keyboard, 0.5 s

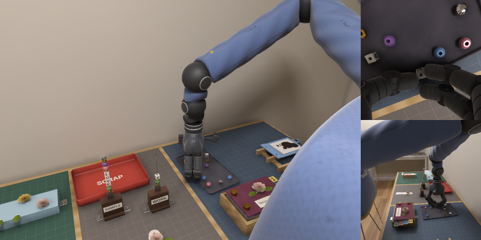R 40 593 745, 0 100 0, -5 0 -100, 3, tips 0 -15 159, 15 13 161, -15 9 159. Camera 609, 0 46 89, 100 1 0

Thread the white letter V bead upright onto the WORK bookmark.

> r15 x3 middle 0 -1 0
